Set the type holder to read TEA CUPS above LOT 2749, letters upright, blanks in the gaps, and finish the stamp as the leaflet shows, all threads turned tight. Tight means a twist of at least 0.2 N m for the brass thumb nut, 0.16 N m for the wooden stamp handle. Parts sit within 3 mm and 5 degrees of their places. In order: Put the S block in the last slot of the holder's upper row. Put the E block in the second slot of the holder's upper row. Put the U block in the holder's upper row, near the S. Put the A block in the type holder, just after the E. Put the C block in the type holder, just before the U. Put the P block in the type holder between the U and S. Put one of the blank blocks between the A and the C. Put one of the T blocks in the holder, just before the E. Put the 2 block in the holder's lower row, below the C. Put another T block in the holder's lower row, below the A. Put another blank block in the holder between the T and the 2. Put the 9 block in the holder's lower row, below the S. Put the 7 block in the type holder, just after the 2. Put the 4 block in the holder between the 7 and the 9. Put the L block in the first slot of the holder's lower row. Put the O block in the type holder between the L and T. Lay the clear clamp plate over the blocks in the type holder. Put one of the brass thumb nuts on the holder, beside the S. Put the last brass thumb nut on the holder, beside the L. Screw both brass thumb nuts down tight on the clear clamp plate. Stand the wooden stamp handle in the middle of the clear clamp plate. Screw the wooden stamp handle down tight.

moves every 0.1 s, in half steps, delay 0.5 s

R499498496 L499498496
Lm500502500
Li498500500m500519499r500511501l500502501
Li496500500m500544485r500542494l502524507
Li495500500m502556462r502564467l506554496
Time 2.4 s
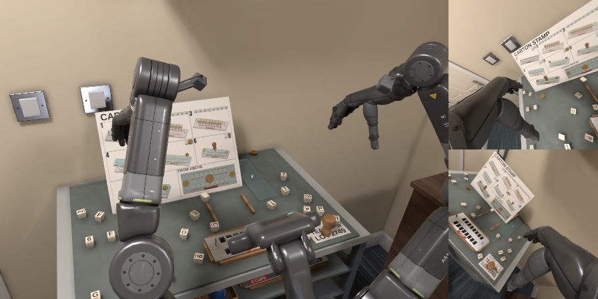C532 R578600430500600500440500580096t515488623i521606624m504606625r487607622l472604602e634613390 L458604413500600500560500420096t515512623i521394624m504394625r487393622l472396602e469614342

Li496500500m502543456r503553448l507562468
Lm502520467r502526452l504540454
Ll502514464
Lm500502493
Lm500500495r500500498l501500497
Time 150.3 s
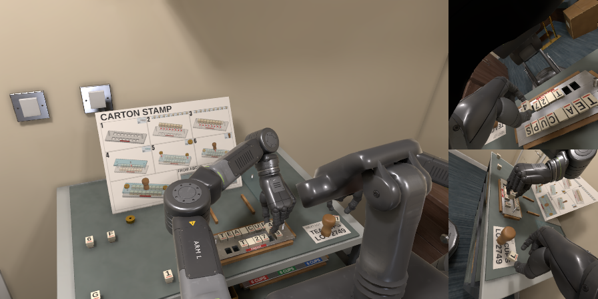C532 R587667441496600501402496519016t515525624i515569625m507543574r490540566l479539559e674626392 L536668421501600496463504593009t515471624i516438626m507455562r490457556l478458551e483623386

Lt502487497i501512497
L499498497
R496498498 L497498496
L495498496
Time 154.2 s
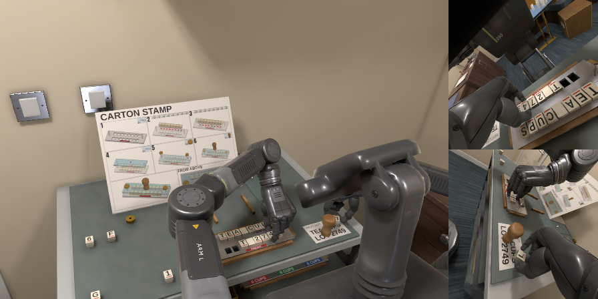C532 R586673440496600501402496519015t515526624i515568625m507543574r490540566l479539559e674628392 L536673420502600495465505594009t515470624i515438626m507455562r490457556l478458551e484627387

hold
Rt500505500i500496500 Lt500494498i501507498
Lt501500500i500501500
Ri500496500 Lt500501500i500499500
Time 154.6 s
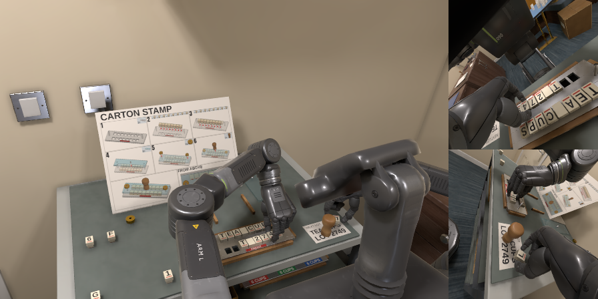C532 R586675440496600501402496518015t515526624i515568625m507543574r490540566l479539559e674628392 L536673420502600495465505594009t515471624i515438626m507455562r490457556l478458551e484627387

Rt500504500i500496500 Lt500502500i500498500
Rt500504500i501496500 Lt500502500i500498500
Ri501496500 Lt500503500i500498500
Rt500502499i500498499 Lt500506500i500495499m500501504r500502504l501502502
Rt500506498i500494498m500500499r500500499l500500499 Li500496499r500501504l501502503
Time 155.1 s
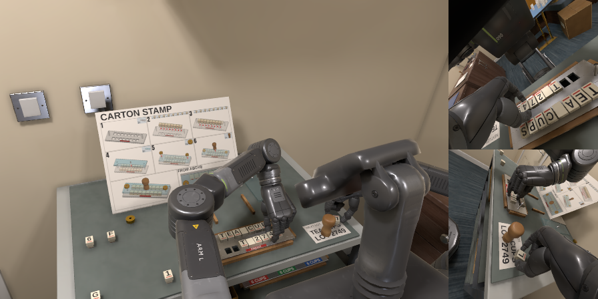C532 R586675440496600501402496518009t515530624i515565625m507543574r490540566l479539559e674628392 L536673420502600495465505594011t515472625i515436626m507455562r490457556l478458551e484627387

Rt501510497i501490497m500500497r500500497l501500497 Lt500505500i500498499m500501508r500502507l501502506
Rt501511497i502490497 Lt500505500m499501507
R498490499i502490497m500500497r500500497 Lm499501507r500500504l500501503
R498480499t501511497i502490497m500500497r500500497l500500498 Lt499505500r500500502l500500502
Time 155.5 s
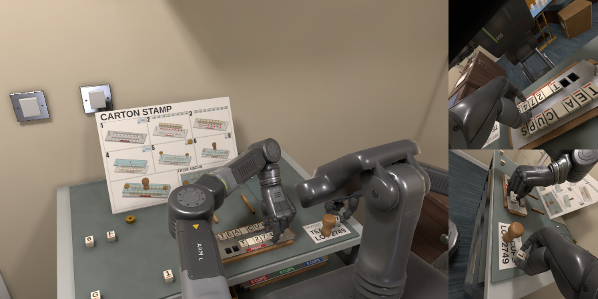C532 R586675440496600501402496518007t515532625i516563626m507543574r490540566l479539559e674628392 L536673420502600495465505594014t515473624i515434626m507455562r490457556l478458551e484627387

R496458498500502500500m500500497l500500498 L498492499r500500502l500500502
R495432496500504500500i501490497m500500497r500500497l500500498 L496482498t499505501m500499501
R478422489500518500500m500500497r500500497l500501498 L490464497500498500500r500500502
R452434479498544499500 L479448497500492500500r500501501l500500501
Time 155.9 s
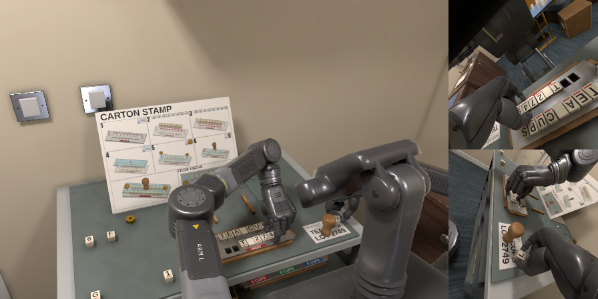C532 R586674440496600501402496518005t515532624i516562625m507544571r490540563l479539556e674628392 L536673420502600495465505594016t515476624i515431625m506457572r490459563l479461557e484627387

R432454471501560498500m500500497r500501498l500501498 L457446492501478498500t500498500m500500501
R425476468501566498500e467464540 L426460488503462499500t501495500e410480469
R425490468500568500500m500500497r500501498l500501498 L402476487502450501500e391484455
R424496469499570502500 L391484487500444500500t500496500e384496441
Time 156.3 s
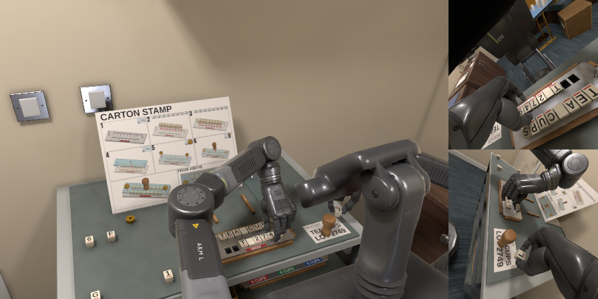C532 R584662439495600501403495524005t515532624i516562625m507544568r490540559l479540554e674626392 L535670420502600495465505593020t515480624i515431625m506457574r490459565l479461559e483625387

R424498469501570503500 L389488486500442500500e390500433
R420498468502574501500m499501499r499502499 L383490485500438500500t500499500e395498424
R418496467500576500500 L378490485501436503500e404496415
R417498466500578500500 L376490486501436503500e414500411
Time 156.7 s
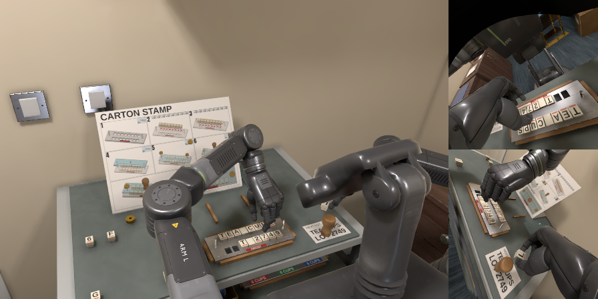C532 R572657434498600502420497560005t515532624i516562625m507544565r490541558l478541552e669621398 L524662419503600497447504585018t515477625i515431625m506457574r490460566l479461560e472622383

R415498465500578500500 L376488486502436501500e426498410
R416498463500576500500e314442507 L378490485500438500500e438500409
R417498464500576500500e321424470 L380488486499436502500e447498412
R418498467500578500500e332422442 L383490485499436502500e457500419
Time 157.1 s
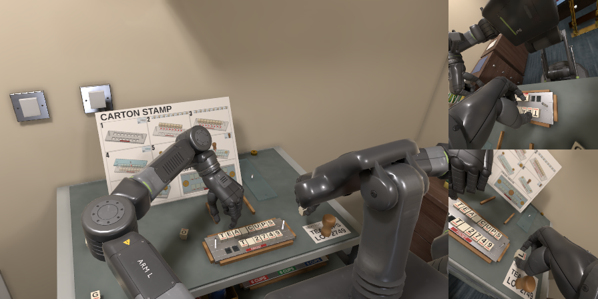C532 R553657427499600504467496594006t515532624i516562625m506545563r490543556l478542551e640604417 L497659417503600499413503549015t515475625i515431625m506457574r490460566l479461560e443620364

R418496467502578501500e345454440 L386488487501440503500e467500426
R418498467502576501500e361498452 L403490488501448503500e477500442
R419500469500576500500e375548477 L421492493499458502500
R423510471499574502500e386576487 L448494497499470502500
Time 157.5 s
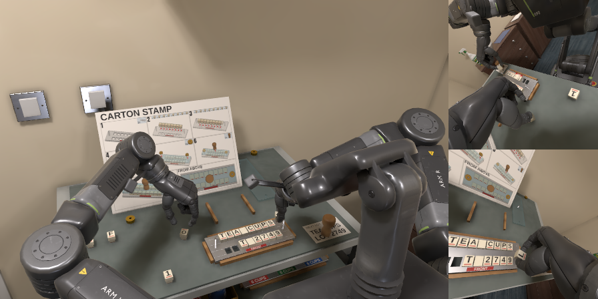C532 R535657420501600504522496597006t515532624i516562625m506545563r490543556l478542551e601590419 L470658414502600500400502503015t515475625i515431625m506457574r490460566l479461560e429620344

R429524472499570502500e400566473 L470494498499482502500
R451544478500548500500e426558477 L488496497499492502500
R475558488502524501500e457558497
R493552496501510503500e482550509
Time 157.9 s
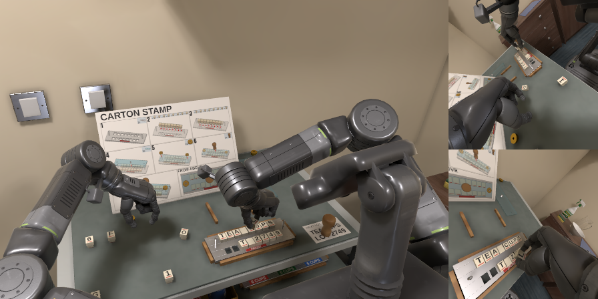C532 R519656414503600504567495574006t515532624i516562625m506545563r490543556l478542551e577585410 L450656412501600501405502468015t515475625i515431625m506457574r490460566l479461560e424620333

R503536499e491534509
R503516499
R503504499
hold
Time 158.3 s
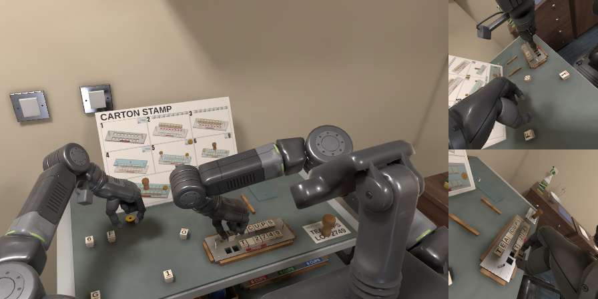C532 R506665409505600502592494539006t515532624i516562625m506545563r490543556l478542551e555602406 L443656411501600500410501456015t515475625i515431625m506457574r490460566l479461560e423619328

hold
L503498499
Rt502511497
L504498500
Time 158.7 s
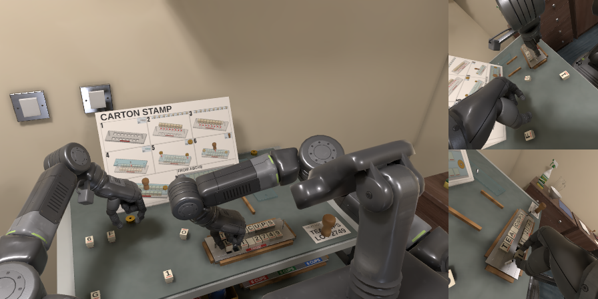C532 R506670409504600502593495537006t515532624i516562625m506545563r490543556l478542551e554606407 L444656411501600500410501457015t515475625i515431625m506457574r490460566l479461560e423620328

R506498501 L506498501
hold
hold
hold
hold
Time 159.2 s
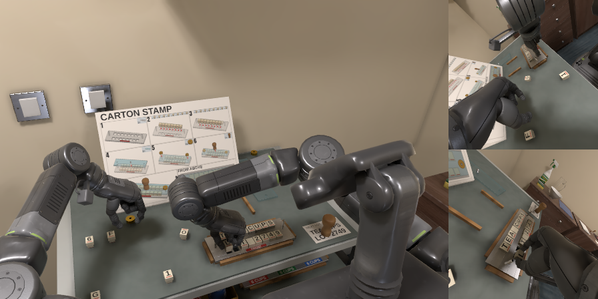C532 R506670409504600502593495537006t516532624i516562625m506545563r490543556l478542551e554606407 L444656411501600500410501457015t515475625i515431625m506457574r490460566l479461560e423620329

R504498497
R505498498497498501500
R505500498
hold
